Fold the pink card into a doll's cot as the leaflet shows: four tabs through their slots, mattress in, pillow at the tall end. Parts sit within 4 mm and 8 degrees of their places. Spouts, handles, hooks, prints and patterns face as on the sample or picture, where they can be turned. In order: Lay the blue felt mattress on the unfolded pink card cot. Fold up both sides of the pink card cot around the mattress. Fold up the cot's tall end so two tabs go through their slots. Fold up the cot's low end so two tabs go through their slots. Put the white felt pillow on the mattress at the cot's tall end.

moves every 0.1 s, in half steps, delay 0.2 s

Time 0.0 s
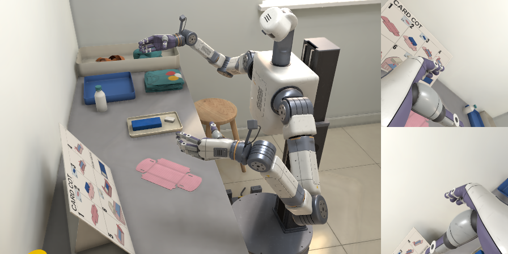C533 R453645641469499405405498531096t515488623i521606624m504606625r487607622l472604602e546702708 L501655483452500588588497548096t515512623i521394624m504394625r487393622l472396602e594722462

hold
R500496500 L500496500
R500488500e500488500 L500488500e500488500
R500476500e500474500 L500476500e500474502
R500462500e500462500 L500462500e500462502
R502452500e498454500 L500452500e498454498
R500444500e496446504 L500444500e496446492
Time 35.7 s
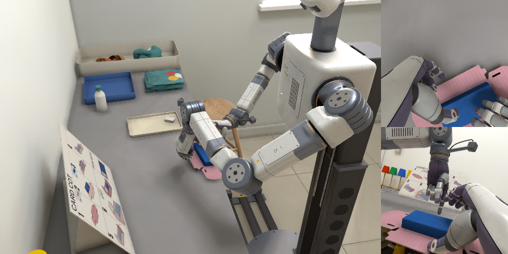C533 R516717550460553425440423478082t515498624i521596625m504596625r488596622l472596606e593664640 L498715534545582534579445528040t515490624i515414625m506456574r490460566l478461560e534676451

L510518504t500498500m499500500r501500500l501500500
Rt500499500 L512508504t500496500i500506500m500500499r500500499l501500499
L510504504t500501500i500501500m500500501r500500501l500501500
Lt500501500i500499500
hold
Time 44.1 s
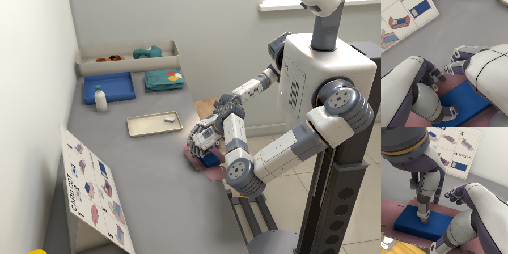C533 R509717547487585449412466467096t514484621i521606624m504606625r488607622l472605602e599673633 L506719536494598517594500534034t515487624i515420625m506456574r490460566l478462559e537679453

R484510494518502472500t501507502 Lt498504500
R488510496516502478500t501506502
R492508498512502486500
Lt498504501
R498504500502500498500
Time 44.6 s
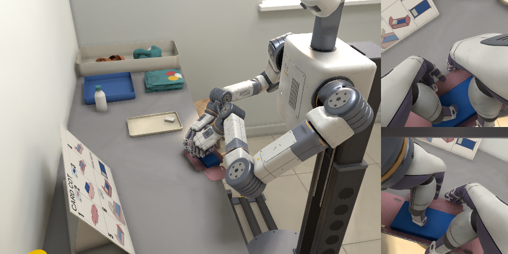C533 R507719546507592462407493465096t516488623i521606624m504606625r488607622l472605602e589683627 L506719536494598517594500534033t516486624i515420625m506456574r490460566l478462559e537679453

hold
Rt500504501 Lt498505500
hold
R500504500500498500500t500501500i500486501m500488500r500488500l501491505
R506502498500492500500t499500500
R510500498500492500500i500488500m500489500r500489500l500491504
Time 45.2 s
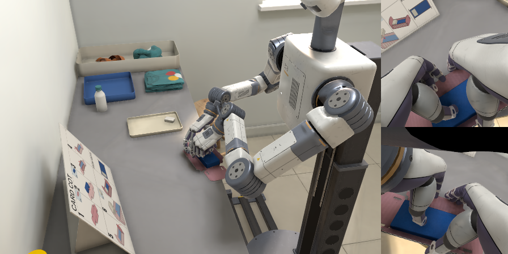C533 R507719546509593464406495465096t516489623i521605625m504606625r488606622l472604602e587683626 L506719536494598517594500534033t515486624i515420625m506456574r490460566l478462559e537679453

R508498500498496502500t500506502i500502500m500499500r500494500l500495502 Lt497505500
R506498502498498504500t500512503i500501501
R502498502496500506500t500513503i500500501
R500498500496500506500
R498502500498500504500t500509502i500498500
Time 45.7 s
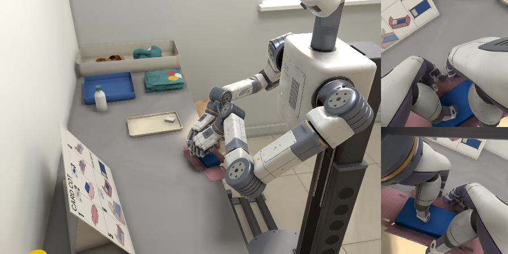C533 R509719546509593464408493461088t515492624i521593626m504595625r488591622l472593608e588681628 L506719536494598517594500534033t515486624i515420625m506456574r490460566l478462559e537679453

Rt500509502m500499500 Lt498505500
R496506500502500498500t501509502i500498500
R496506500502500494500t500509501i500498500
R496506498504500494500t501510501i500498500m500499500 Lt500502500
R496506498504500494500t501510501i500497500m500498500
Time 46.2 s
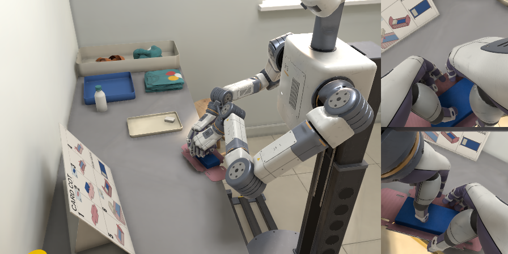C533 R509719546508593463408492461079t515499626i521590626m504595625r488591622l472593608e589681629 L506719536494598517594500533035t513489624i515420625m506456574r490460566l478462559e537679453

R496504498502502494500t501510501i500497500m500497500r500499500l500499501 Lt501501500
R498506500502502494500t501511500i500496500m500497500l500498501
Rt501513500i500496500m500497500r500498500 Lt501500501
Rt501512500i500496500m500497500l500498501 Lt502500501
Rt500511499i500496499m500496499l500497501 Lt502500501
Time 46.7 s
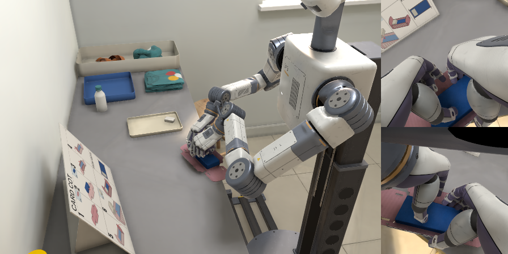C533 R509719546512593465408497461067t515506626i521585626m504592625r488592622l472591609e586682628 L506719536494598517594500533035t513489624i515420625m506456574r490460566l478462559e537679453

Rt500511499i500497499m500496500l500497500 Lt502500500
Rt500512499i500496500m500495500l500496500 Lt502500500
Rt500514499i500495500m500493500l500495500 Lt503500500
Rt500513498i500495499m500492499l500495500
Rt499496499i500508500m500497500r500493500l501502500 Lt503500500
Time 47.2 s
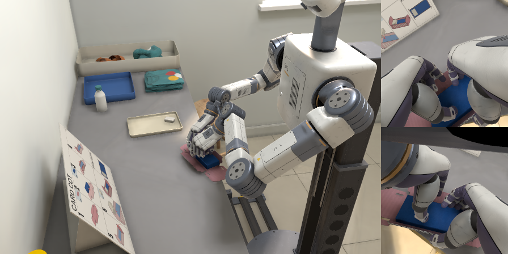C533 R509719546512593465408497461059t516510625i521580626m504589625r488592622l473587609e586682628 L506719536494598517594500533034t514488624i515420625m506456574r490460566l478462559e537679453

R498508500t499493499r500492500
R498510502t499493499m500496500r499492500
R500508502t499498499r499492500l500502500 Lt503499501
Rm500497500l499502500
Rt499502500r500493500 Lt503499501
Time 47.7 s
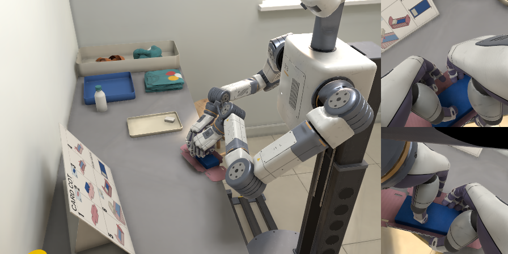C533 R508720545511593465408497461068t515503624i521585626m504587625r488589621l473587609e586682628 L506719536494598517594500533034t514488624i515420625m506456574r490460566l478462559e537679453

Rt499503500
Rt499498500i500506499m500503500r500498501l500505498 Lt503499500
R504504502t499493500i500510499m500509500r500502501l500508497
R504502502t499492500i500509500m500510500r500503501 Lt503498500
R504498504r500505501 Lt504498500
R506494504m500502500r500504501
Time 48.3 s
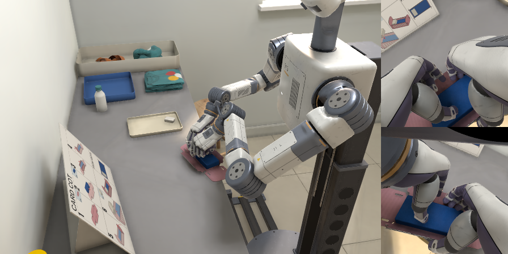C533 R508719546511593465408497461079t514498624i521593625m504592625r487591622l472595607e586682628 L506719536494598517594500533034t515487624i515420625m506456574r490460566l478462559e537679453

R506488504t501501501r500504500
R506480506t501503501
R504472506494498504500r500501499
R502466502488494512500
R500474500482492518500 Lt502498500
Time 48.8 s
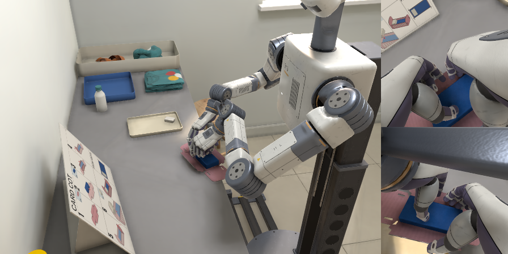C533 R510716547512593465408497461084t515497624i521596626m504596625r487597622l472597606e587680629 L506719536494598517594500533034t516487624i515420625m506456574r490460566l478462559e537679453

R500484500478490522500
R500490502476490524500 L496502500
R500492502474490526500 L496492498498498500500
R500494502478492522500 L494486498500498498500t500499500
R502494500482492518500e482450532 L494482496502498496500t498501500
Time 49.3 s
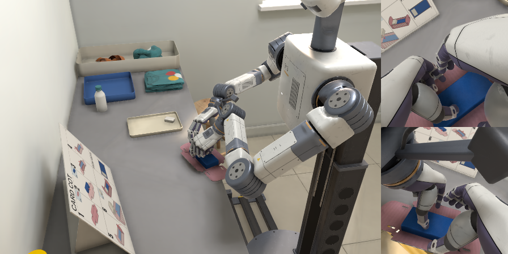C533 R510710546499586450414473456083t515498625i521596626m504596625r487597621l472597606e592672635 L506719536494598517594500533033t517486624i515420625m506456574r490460566l478462559e537679453

R502494498484492516500e470450530 L494484494504496494500
R498498502486496516500 L490488492506496488500
R496498504486496516500e540536476 L488496490508494484500
R498494500482494518500 L486500488508492480500
R502490498480492520500 L486502486510492478500e500500486
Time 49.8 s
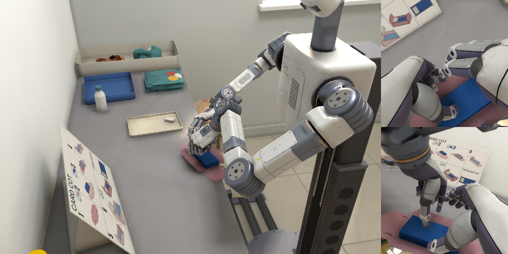C533 R510708546490578438422455456083t515498625i521596626m504596625r487597621l472597606e589661642 L505715535499598519593494536033t516486624i515420625m506456574r490460566l478462559e537678453

R502492500478490524500 L482502484512492474500e500498484
R500494500480492522500 L478504482514490472500e504502484
R498496498484494518500 L478504484514490470500e506504488
R498498500490496510500 L480504484514490470500e504504490
R500500500496498504500 L482504484514490472500e504502490
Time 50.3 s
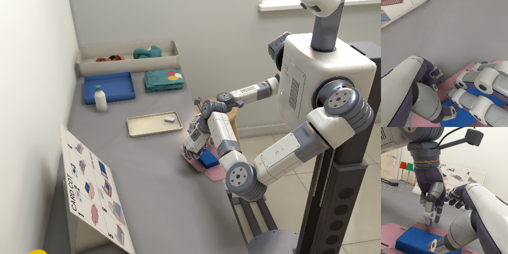C533 R509706546481562424436433462083t515498625i521596626m504596625r487597621l472597606e607683622 L501715531520593530585468541033t516486624i515420625m506456574r490460566l478462559e537679449

R500500500 L484504484512490476500
L488502488510492482500
L492502494506496488500
hold
hold
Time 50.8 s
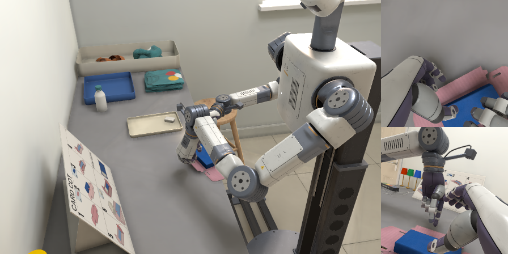C533 R509706545480559422439430463083t515498625i521596626m504596625r487597621l472597606e608686618 L497716528536583542573447543033t516486624i515420625m506456574r490460566l478462559e538680447

hold
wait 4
R502500500
hold
hold
hold
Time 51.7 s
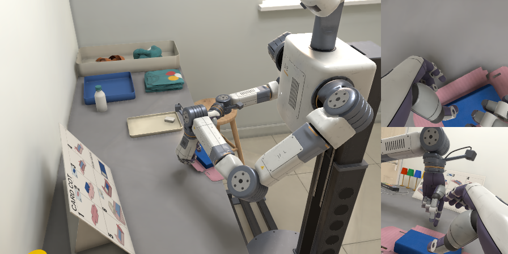C533 R509706545480559422439430463083t515498625i521596626m504596625r487597621l472597606e608686618 L497716528537583542572446543033t516486624i515420625m506456574r490460566l478462559e538679447

L500508502502500498500
L502518504502500496500
R500510498 L504522506502498496500
R498518496 L506520508502500496500
R498524494 L508514506
R498526496 L508506504
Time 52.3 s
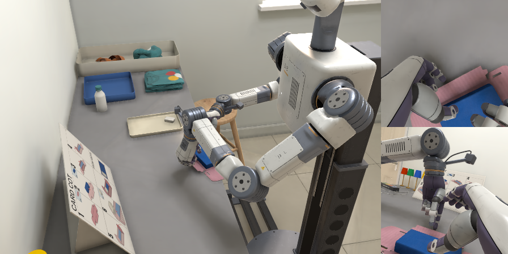C533 R509706545480559422439430463083t515498625i521596626m504596625r487597621l472597606e608686618 L498719529539581543571444542033t516486624i515420625m506456574r490460566l478462559e539681448

R498524496 L506502502
R498518498500498500500 L502500502
R496510498
R492504496
R492500496
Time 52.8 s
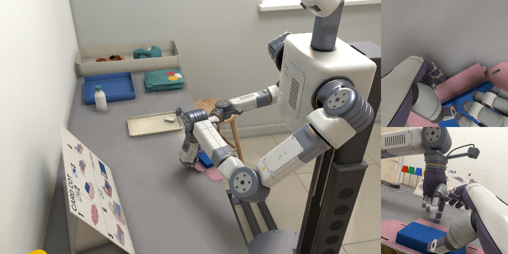C533 R509712544480559422439430463083t515498625i521596626m504596625r487597621l472597606e608689614 L499720530540581544571443542033t516486624i515420625m506456574r490460566l478462559e540682449

R492498496
R492488496502500498500e488492518
R488478494504500494500e478484532
R470484486508500486500e444476550
R450498478512500478500e408470561
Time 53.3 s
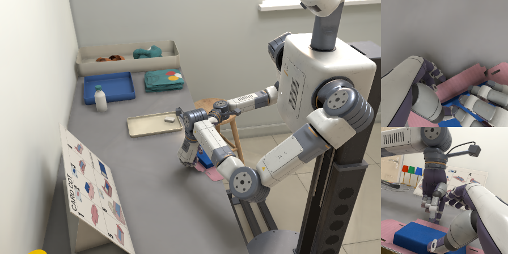C533 R507712543481559422439430463083t515498625i521596626m504596625r487597621l472597606e605689615 L499720530540581544571443542033t516486624i515420625m506456574r490460566l478462559e540682449

R448510478514500478500e404470553
R460514484512502482500
R480516490506502490500
R492516496
R500516498
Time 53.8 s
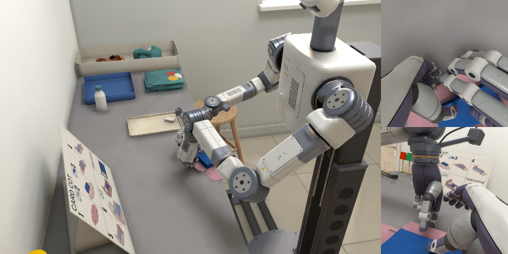C533 R497712539491569428429445457083t515498625i521596626m504596625r487597621l472597606e586682627 L499720530540581544570443542033t516486624i515420625m506456574r490460566l478462559e540682449

R500518498502500500500t497498499
hold
Rt493494499
Rt491491499
Rt490490498
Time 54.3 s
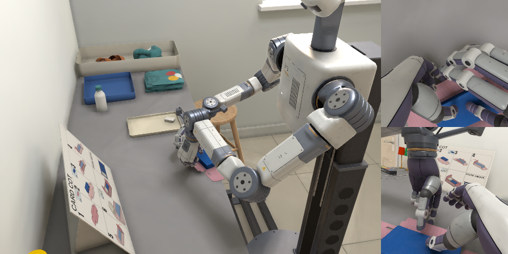C533 R496714539492570429427447456078t520503625i521596626m504596625r487597621l472597606e584682628 L499720530540581544571443542033t516486624i515420625m506456574r490460566l478462559e540682449

Rt489489498
Rt489488497
Rt488487497
R502512500t487487497 L498502500
Rt487486497
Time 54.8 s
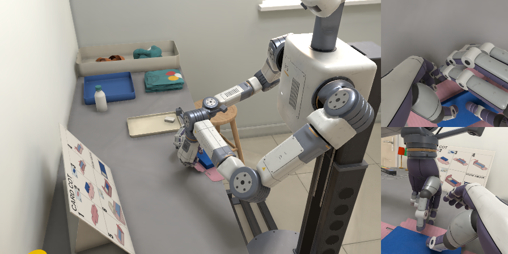C533 R496714538492570429427448456078t520503625i521596626m504596625r487597621l472597606e584682628 L499720530540581544571443542033t516486624i515420625m506456574r490460566l478462559e540682449

Rt486486496
Rt486485495
Rt486484495
Rt485484495
Rt485483495 L498500500500498500500
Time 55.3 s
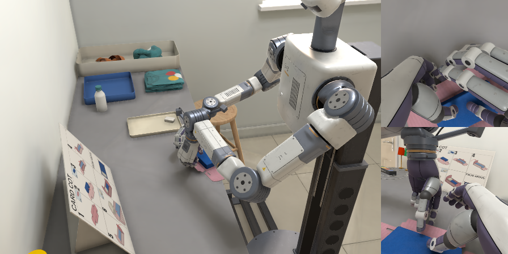C533 R496713538492570429427448457079t518502625i521596626m504596625r487597621l472597606e584682628 L499720530540581544571443542033t516486624i515420625m506456574r490460566l478462559e540682449

Rt485483494 L502498500
Rt484482494 L504496500500498500500
L506494502
Rt484483493 L506490506
Rt484483493 L506488508
L508488510
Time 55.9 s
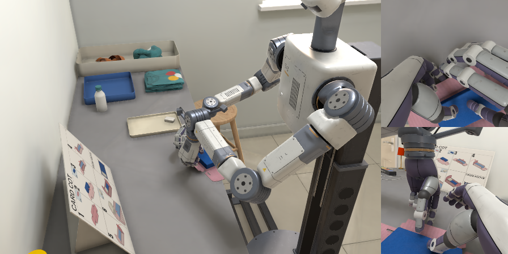C533 R496713538492570429427448457080t517501625i521596626m504596625r487597621l472597606e583682628 L500719530539581544570443543033t516486624i515419625m506456574r490460566l478462559e540682448

Rt484485494 L510490510i500502501
Rt483488494 L512492510e496496500
Rt484489494 L512494510e492490498
Rt485489495 L510494508i501505500e490488496
Rt489488496 L508496508e490490496
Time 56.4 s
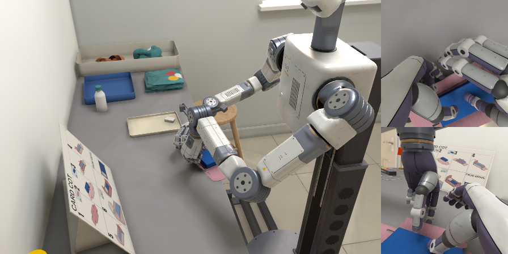C533 R496713538493570429426448457081t516500624i521596626m504596625r487597621l472597606e583682628 L503717532539581544570443543035t516486624i515417626m506456574r490460566l478462559e540682449

Rt487488496 L506498506i501506499e492492496
Rt493486496
Rt491487496 Li500505499
Rt496486496 L498502502i500505500
Rt492487496
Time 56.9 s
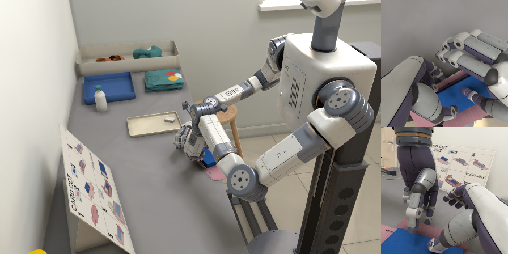C533 R496713538493570429426448457081t516500624i521596626m504596625r487597621l472597606e583682628 L505715533539581544570443543034t516486624i516419625m506456574r490460566l478462559e538679448

Rt492487496 L498502502498500502500t500496500i500502500
L498504504494498510500t500495500i500505500l501499500
Rt492487496 L500506506488496518500t500490499i501510499m500500497r500500498l501499498
R502514500 L502508506482496526500t500486498i501517498r500500497l501500497
L506508508480498530500m500500497r500500497l501500497
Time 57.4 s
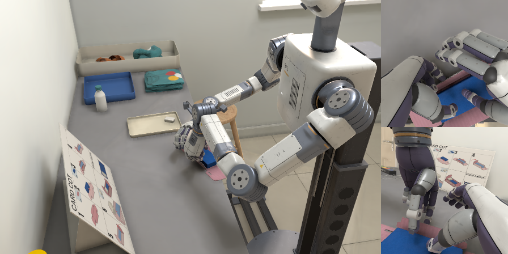C533 R496713538492570429427448456081t518500623i521596626m504596625r487597621l472597606e583682628 L505716533535584542572448545029t516483624i515421625m506456574r490460566l479461559e538679448

L508508510480500534500t499507501i499497501m500500502r500500502l500500502
L506508508480500534500i499491501m500500502r500500502l500500502e484482518
L506510506480500530500i500491501m500500502r500500502e482480518
L504512504482500524500t500503500i500496500m500500502r500500501l500500501
L502514504488500516500
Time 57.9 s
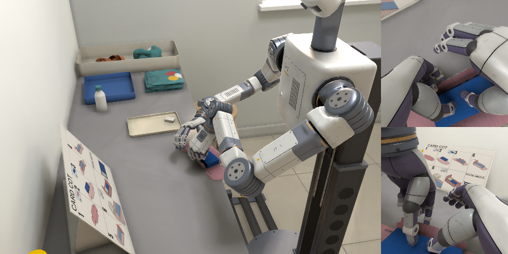C533 R496713538492570429427448456081t518500623i521596626m504596625r487597621l472597606e583682628 L505719534509596527582477553027t515481624i515422626m506457573r490460565l479461559e536678452

L500514502494500510500i500501500
Li501503499
R502512500 Li500504499
R502502502498496504500 Lt501500501i500504500
R506490504496494506500 Li500504500
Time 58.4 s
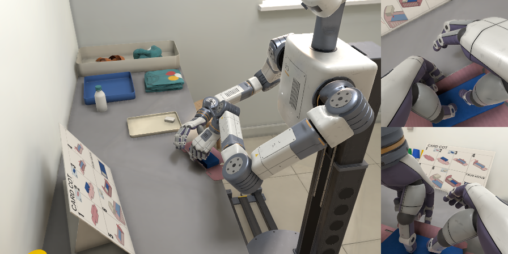C533 R496713538492570429427448456081t518500623i521596626m504596625r487597621l472597606e583682628 L506720534499598521584490554030t515483624i515420625m506457574r490460566l479461559e535676455

R522482514494496510500
R542478528494496512500t497493498 Li501504500
R560488540494498512500t503503502 Lt502498500
R568502544496500510500t505508504
R566518542500504508500t504508504e594490481 Lt502498500
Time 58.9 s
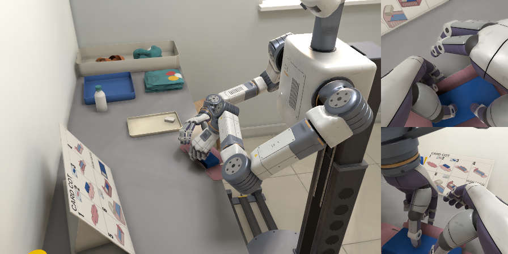C533 R502709542490567427432442456093t511488620i521596626m504596625r487597621l472597606e590682627 L505720534499598521584489553029t514484624i515423625m506457574r490460566l479461559e534676455

R556532536506506506500t500506502e580486482
R532540520508506502500t499503501e544492488
R506542506508504498500 Lt502498500i500503499
R488528494506502496500 Li500504499
R482514492504500496500 Lt502498501
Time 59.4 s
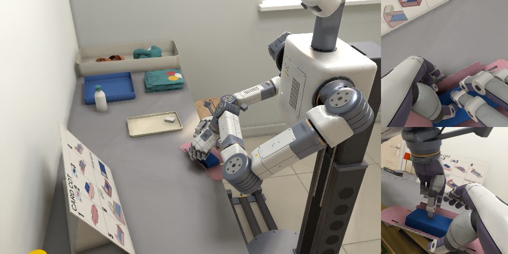C533 R515716550484569429433439457084t515497625i521596626m504596625r487597621l472597606e611680623 L505720534499598521584490553029t515483624i515423626m506457574r490460566l479461559e535676455

R488504494502500496500 Lt502497501i500503500
hold
hold
hold
hold
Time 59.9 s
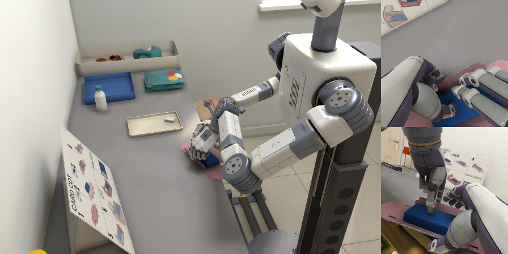C533 R513718549485571431431442456084t515498625i521596626m504596625r487597621l472597606e608681624 L505720534499598521584489553028t515483625i515424625m506457574r490460566l479461559e535676455

Lt503497500i500502500
hold
R496504502 Lt503497499
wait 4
R490498494504500496500t500493499i500506500m500507500r500507500l500505497
R480494488510502490500t500490498i500507499m500510500r500510500l500508496
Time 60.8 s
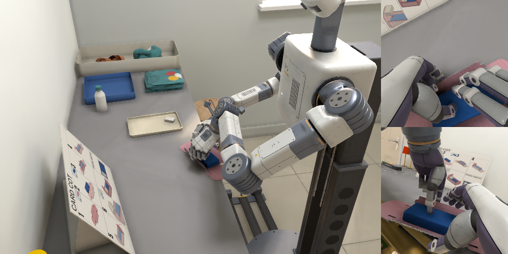C533 R513719549485571431431442456084t515498625i521596626m504596625r487597621l472597606e608681624 L505720534499598521584489553028t515483624i515424625m506457574r490460566l479461559e535676455

R474492486514502486500i500507499
R476494486516502484500
R482498488516502484500 Lt503496501
R488498492514504486500
R490500494514504488500
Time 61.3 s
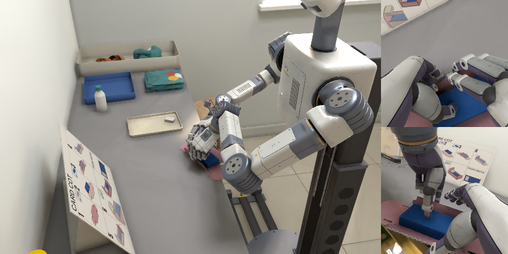C533 R509718546491578438426453452096t515487623i521604625m504606625r487606622l472604603e594673635 L505720534499598521584490553028t515483624i515424625m506457574r490460566l479461559e535676455

R488500492514502486500t501502501e452478510
R486504492520502482500t501503501e488528484
R486508494524504478500 Lt503496500
R488510496526504478500t501504501
R490510496522504482500
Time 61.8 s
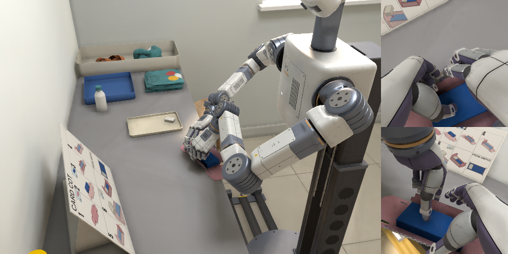C533 R507718544501587450421470447096t515485622i521605624m504606625r487606622l472604602e578663641 L505720534499598521584489553028t515483625i515424625m506457574r490460566l479461559e535676455

R494508498512502490500t501503501
Rt501503501
hold
R498500500500500500500
Rt500504501
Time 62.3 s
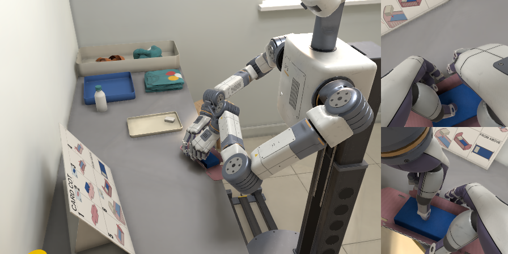C533 R506720544511592463417488446096t515487623i521605624m504606625r487607622l472604602e575671636 L505720534499598521584489553028t515483625i515424625m506457574r490460566l479461559e535676455

hold
hold
Rt501504501 Li501503500
Rt501504500
hold
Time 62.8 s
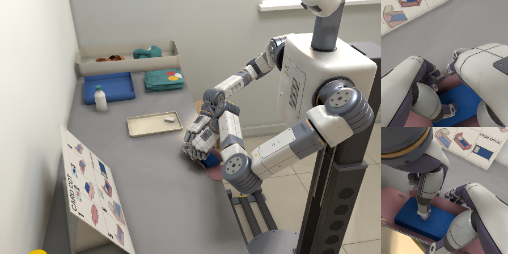C533 R506720544511592463417488446096t515489623i521605624m504606625r487607622l472604602e575671636 L505720534499598521584489553028t515483625i515424625m506457574r490460566l479461559e535676455

Rt500502500
Rt500502501
hold
Li500503499
Lt503497499
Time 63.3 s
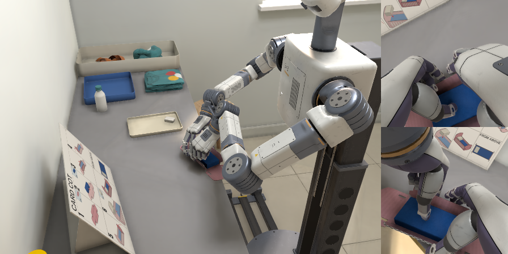C533 R506720544511592463417488446096t515490623i521605624m504606625r487607622l472604602e575671636 L505720534499598521584489553028t515483625i516424626m506457574r490460566l479461559e535676455

Rt501502500
Li500502500
hold
hold
Rt500502501 Lt503496501
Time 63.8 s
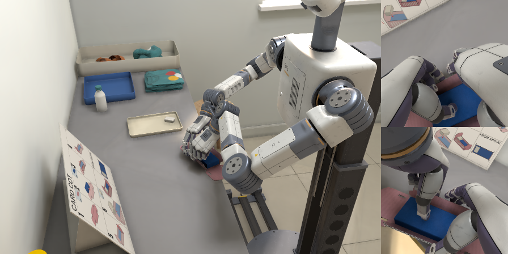C533 R506720544511592463417488446096t516491623i521605624m504606625r487607622l472604602e575671636 L505720534499598521584489553028t515483624i515424625m506457574r490460566l479461559e535676455

Li499502500
hold
hold
Rt501502500 Li500502500
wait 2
Rt500502501
Li501503500
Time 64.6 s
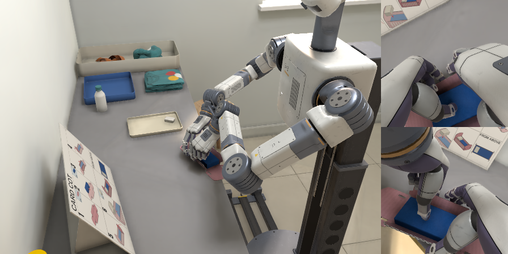C533 R506720544511592463417488446096t516491623i521605624m504606625r487607622l472604602e575671636 L505720534499598521584489553028t515482624i514423625m506457574r490460566l479461559e535676455

Lt503497500
hold
Rt500507502i500494501m500495500r500495500l500496502
R498504502502500498500t500506502i500484501m500488500r500488500l500491505
R500504502504500496500t500504501m500488500r500488500l500490505 L498512500
R502504502504500494500i500501500m500488500r500488500l500501500 L498510500i500501500
Rt500505501i500500501m500501500r500495500l500501500 Li500499500
R500502502t500511502i500495501m500502500l500499500 L496508500i500498500
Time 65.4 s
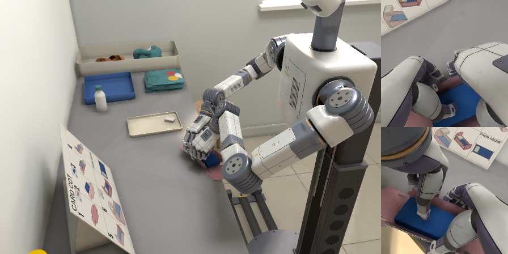C533 R506720544512593464417490446088t515492624i521594625m504595625r487596622l472596607e575671636 L506720534499598521584489553026t515482624i515426626m506457574r490460566l479461559e535676455

R500498500t500518503i500489501m500499500r500498500l500499500
R498496500t500518502i500490500r500497500l499502499
R496496498t500514501i500491500m500497500r500495500l500496502
R496498498500500498500t501510500i500492500m500497500r500497500l500494503 L496510498
R496500498502500496500t501508499i500492500m500496500r500497500l500492503 Lt502498500
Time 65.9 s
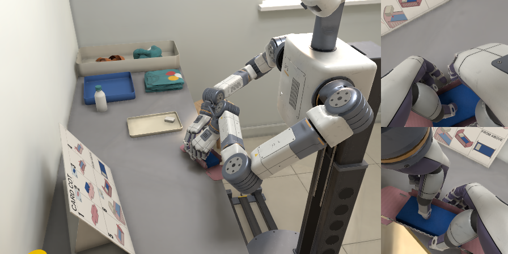C533 R506719545514593465416492446072t515505626i521590626m504593625r487590621l473596606e574671636 L505720534499598520584490553027t515482624i515424626m506457574r490460566l479461559e534676455

R496500498502500496500t502508499i500493500r500497500l500499500
R496502498502500496500t502509499i500493500m500496500l500499500 Lt501499500
R498502500504500494500t502511499i500492499m500495500r500498500l500498500
R498502500t503513499i500491499m500495500r500497500l500497501 L498510498
R498502500502500496500m500496500l500498501 Lt501500500
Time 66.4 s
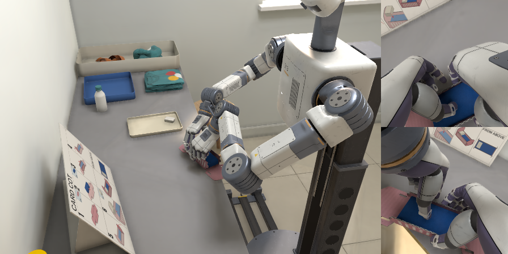C533 R506720544516593466416495446061t514509625i521583626m504588625r487586621l473590609e573671635 L505720534499598520584490553026t516481624i515424626m506457574r490460566l479461559e534676455

Rt503509499i499493500r500498500 Lt500501500
Rt502505499i499495499
Rt502503500i500496500m500499500r500499500l500501500
Rt502502500i500497500l500502499 Lt499500501
Rt502501500i500498500m500501500
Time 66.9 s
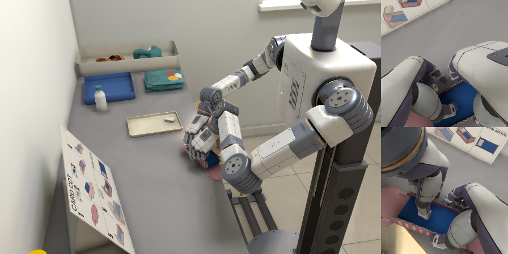C533 R505720544518593467416497446059t514510625i521583625m504584625r487585621l473587610e572672635 L505720534499598521584490553027t516482624i515424626m506457574r490460566l479461559e534676455

Rt501500500l500502499
R500504500t501500500i500499500 Lt499500500
R496506498500498500500m500499500r500500501 L496510498
R494508496t501501500l499504499 L496510496t498500500
Rt500501500 L496510496
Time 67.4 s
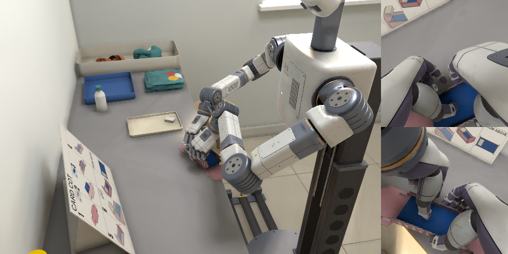C533 R505720544518593468416497446062t515507625i521583625m504585625r487585621l474587610e572672635 L505720534499598521584490554027t516482625i515424626m506457574r490460566l479461559e534676455

Rr500500499
Ri500499500
hold
Rt500504500
Rt500505500r500499500 Lt498498500
